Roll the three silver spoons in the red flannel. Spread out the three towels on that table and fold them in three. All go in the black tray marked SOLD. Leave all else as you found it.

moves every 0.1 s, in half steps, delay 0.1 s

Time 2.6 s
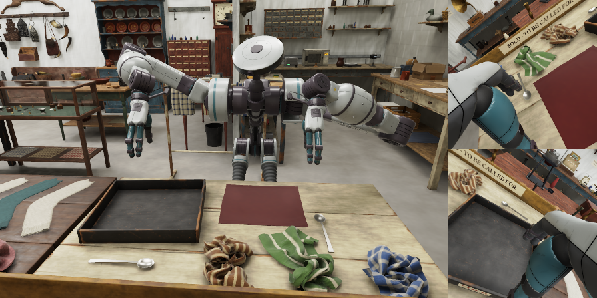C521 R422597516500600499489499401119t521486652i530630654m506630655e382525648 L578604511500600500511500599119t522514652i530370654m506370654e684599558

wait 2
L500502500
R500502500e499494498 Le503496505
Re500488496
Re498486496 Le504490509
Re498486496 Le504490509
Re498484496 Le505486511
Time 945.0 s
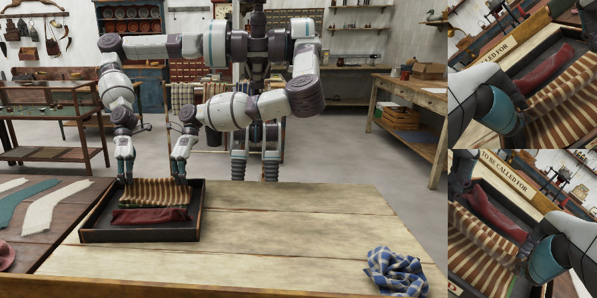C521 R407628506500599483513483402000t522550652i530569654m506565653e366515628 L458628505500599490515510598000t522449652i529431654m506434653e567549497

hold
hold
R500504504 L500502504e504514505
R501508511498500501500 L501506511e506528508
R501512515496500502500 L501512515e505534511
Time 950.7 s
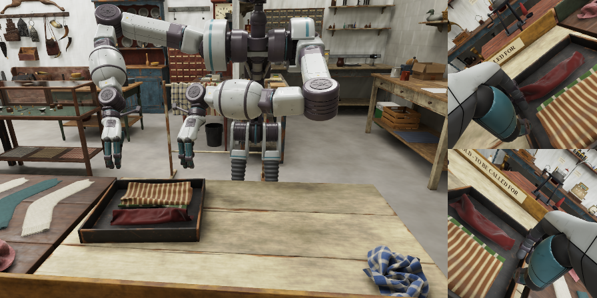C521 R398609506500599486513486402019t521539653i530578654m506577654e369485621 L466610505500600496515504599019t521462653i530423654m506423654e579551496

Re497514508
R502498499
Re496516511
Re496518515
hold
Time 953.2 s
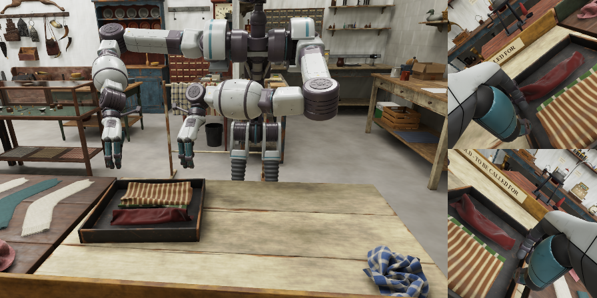C521 R398609506500599486513486402019t521539653i530578654m506577654e367504635 L466610505500600496515504599019t521462653i530423654m506423654e579551496

R500500500
R506496495t500497500i500503500m500503500e499514507 L507498497501500502500t500502500i500497500m500497500
R518490491t500494500i500506500m500506500 L523490489t500506500i500494500m500494500
R531484485500502500500 L541486480502500504500t500505500
R540478481 L551478473503500507500e569484495
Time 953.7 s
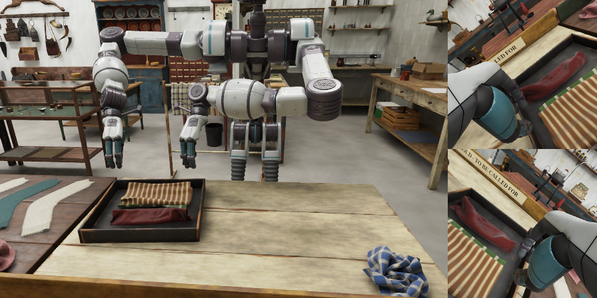C521 R401608504500599486513486402026t521535653i530581654m506581654e367507636 L469608503499600497515503599026t521465653i530419654m506419654e582551496

R544474476501502502500 L561478470503500507500e581482498
R548472475501504502500 L567476468503500507500e589484501
R550476476500504500500 L568478467504500509500e593486504
R552476475500504500500 L570478466504500509500e597486508
R555478471500504500500 L573478467502498508500e596486514
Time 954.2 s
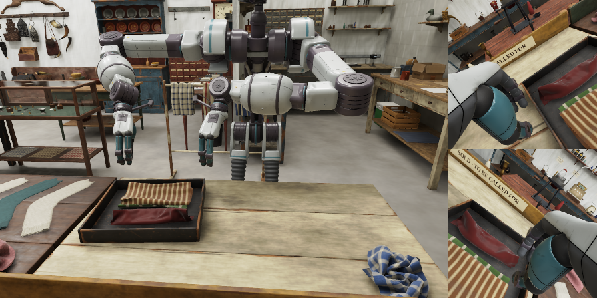C521 R413601498499599486510486401030t521533653i530583654m506583654e366512631 L485602495492600500514501599029t521467653i530417654m506417655e604547495

R557484470500504500500 L573482471502498508500e594488519
R558492472500504500500 L570490475502500508500e594492523
R559496471498504501500 L568492476502500508500e591494527
R563502469499506498500 L569494478502500508500e591494531
R567504468501506497500 L572496478503500510500e592492538
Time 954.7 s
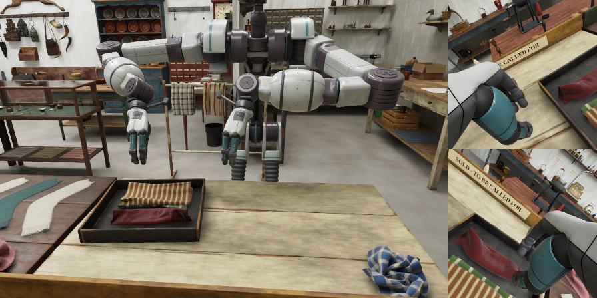C521 R429598490499599486506486401030t521533653i530583654m506583654e366522620 L504598487484599501514501599029t521467653i530417654m506417655e630544500

R570504466500506496500 L575496477501498511500e594492543
R576506463500508496500 L578496478501498511500e593492550
R577508462499508494500 L578496478501498511500e591490556
R581506461498508492500 L580496477501498511500e591486560
R584510462498508492500 L581498479501498511500e589486564
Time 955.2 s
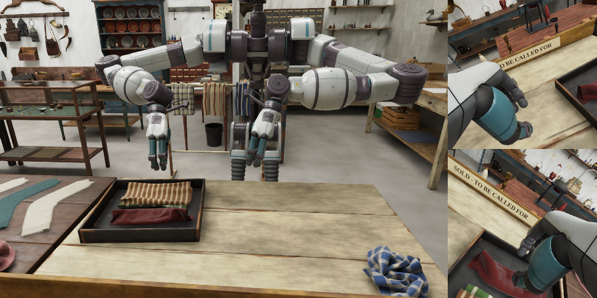C521 R449600480503599486498486401030t521533653i530583654m506583654e370537602 L524597481474597502512501599029t521467653i530417654m506417655e655542512

R587512460498508492500 L583498479501498511500e587484569
R588510457500510491500 L585496479502498513500e584482573
R591512458499510489500 L585498479502498513500e579480575
R593514457499510489500 L583500479502498513500e572480574
R593512457498510487500 L583496479502498513500e566476577
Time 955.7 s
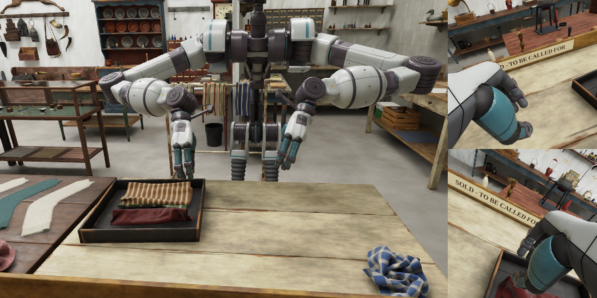C521 R473603468511598485488486402030t521533653i530583654m506583654e380554581 L546596475464593502510501599029t521467653i530417654m506417655e678538531

R593516457498510487500 L586500480502498513500e559476576
R594514456498510487500 L586496480500498513500e555474576
R594516456498512487500 L584500481502498513500e547476570
R594514456497512486500 L584498481501498511500e541476567
R593514457497510486500 L583498479501496511500e535476563
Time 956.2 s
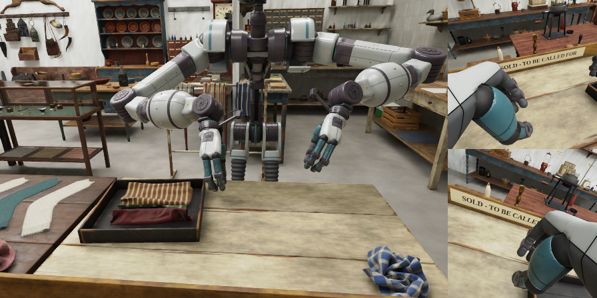C521 R499606456522596483476488404030t521533653i530583654m506583654e398569561 L569596469454589503509501600030t521467653i530417654m506417655e694531551

R593514457498510487500 L580500481502496513500e531476558
R591514458498512487500 L578498482502498513500
R590518461497512486500 L579500484501498511500
R587514460497510486500e577534462 L576498483501498511500
R584514462498510487500e576526463 L573500485501498511500
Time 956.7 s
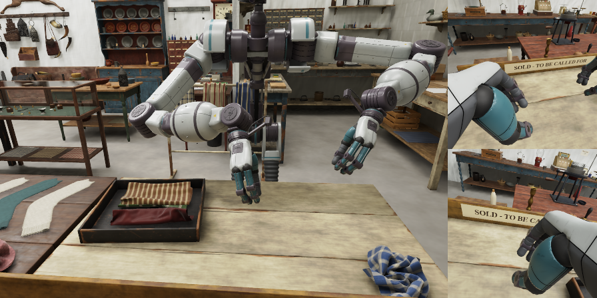C521 R524610444533592479465491407030t521533653i530583654m506583654e420581547 L590595464444583503506501600030t521467653i530417654m506417655e702525566

R581514461498510487500e576526470 L571500486501498511500
R578514464498510487500e576526474 L569502486501498511500
R576512465498510487500e574522478 L565500486500498509500
R573514467497508488500e571520481 L561500488502498508500
R567512469497508488500e567518483 L558500487502498508500
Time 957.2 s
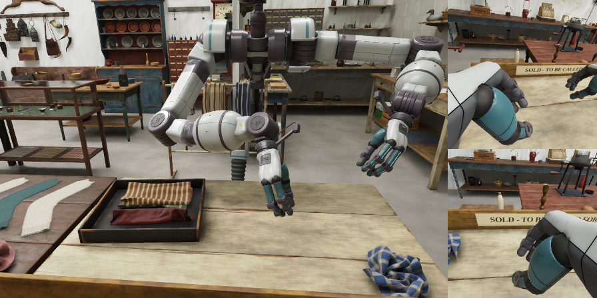C521 R546614433541588476456496410030t521533653i530583654m506583654e441588538 L608595460437577502504501600030t521467653i530417654m506417655e706521576

R562510472497508490500e564514485 L554500487500498509500
R558510474497508490500e560512486 L550500489500498509500
R553508476498506492500e552502484 L546498489501498506500
R548510479499506494500e542494482 L542500491501498506500
R541506480499506494500e537492484 L536498491
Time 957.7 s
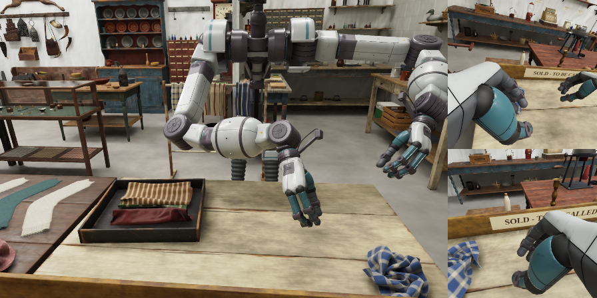C521 R561616426547584472451499413030t521533653i530583654m506583654e457591534 L621594457432573502502500600030t521467653i530417654m506417655e707520580

R532504484499504494500 L529500495502500504500
L514500497501500502500
R504502498
R498500501
hold
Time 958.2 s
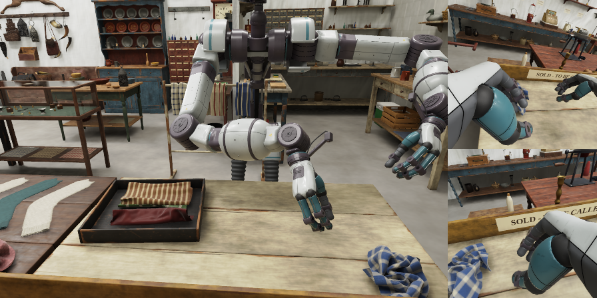C521 R568617423549582470448500414030t521533653i530583654m506583654e464590531 L627594455429571502502500600030t521467653i530417654m506417655e707520581

hold
R507508497501504502500t500502500m500499500
R512518492501508502500i500501500m499500500
R518526491501512502500t501505499i500498500m500499500
R522528490502514504500t500501500i500500501m500499500
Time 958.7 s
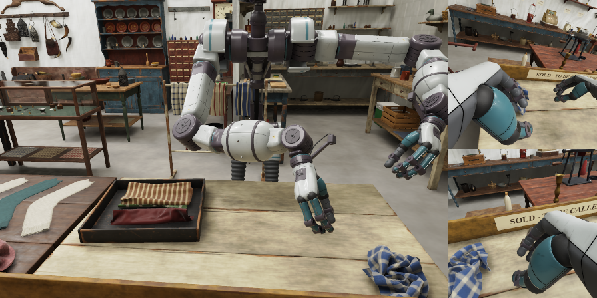C521 R570620422547583469445500416029t521534653i530584654m506583654e466590531 L627594455430571501502500600030t521467653i530417654m506417655e707520581

R524530486502514504500t500501500i500501500m501500500
R524532486502516504500t500504499i500498499m500498499e552498493
R525536488502516504500t500499500i500498500m500499500
R526534485502516504500
R526536485504516503500e556484486
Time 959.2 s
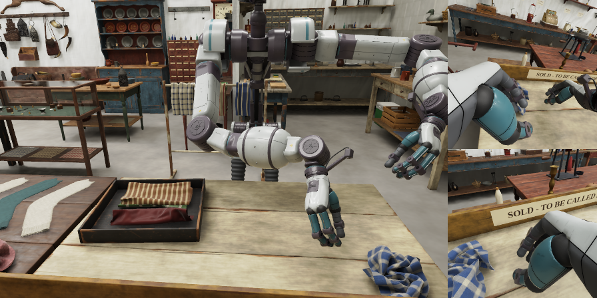C521 R575628418541584465435500424024t521538652i530582654m506581654e480591530 L627594455430571501502500600030t521467653i530417654m506417655e707520581

R524532486502516504500e549470476
R523528487502516504500e543466475
R520530490502514504500e542468477 L500502500
R515524490502510504500e538474482
R514514491501508502500e532478489
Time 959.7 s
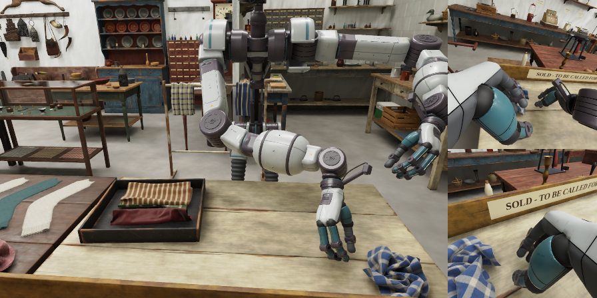C521 R582638414533586461424500435026t521535653i530582655m506581654e493585525 L627594455430571502502500600030t521467653i530417654m506417655e707520581

R507510497e520488495
Re507496497
hold
hold
R505502496
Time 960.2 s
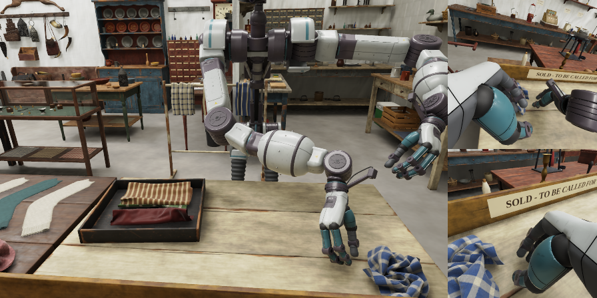C521 R583639413531587461422500437026t521535653i530582655m506581654e497582523 L627594455430571502502500600030t521467653i530417654m506417655e707520581

R509506491e515484490
R514510487e520476486
R514508484e524476486
R514510484e526480490
R514504482e527478491
